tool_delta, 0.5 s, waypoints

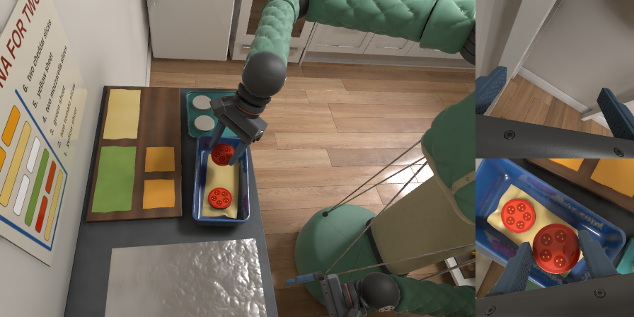R 52 582 400, -28 91 -29, -72 0 70, 55. L 277 824 99, -89 44 -12, -29 -33 90, 110. Camera 1559, 12 83 55, 99 -15 0

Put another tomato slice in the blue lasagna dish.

R474502560499501500499 L500500500500500500500
